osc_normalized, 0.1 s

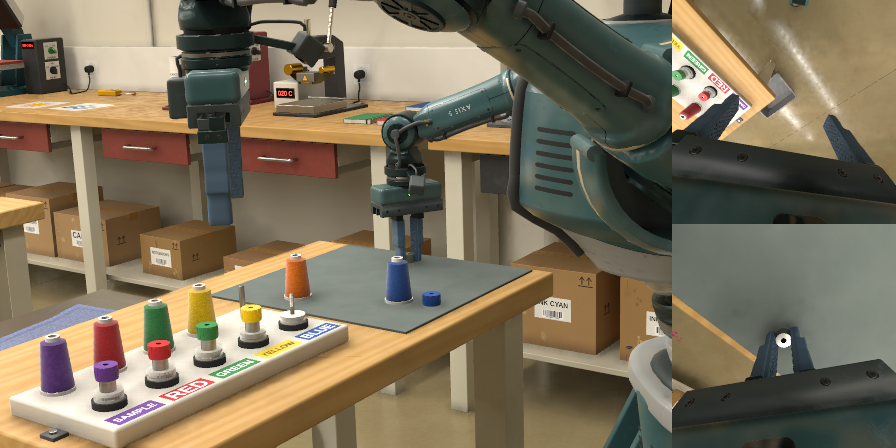R 237 -663 13, 0 1 -100, 93 37 0, 17. L 448 130 280, 0 0 -100, 0 100 0, 110. Base. Camera 339 1143 479, 1 -98 -22, -100 0 -5

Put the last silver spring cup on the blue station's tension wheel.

[0.000, 0.000, 0.056, 0.000, 0.000, 0.000, 1.00, 0.000, 0.000, 0.000, 0.000, 0.000, 0.000, -1.00, 0.000, 0.000, 0.000]
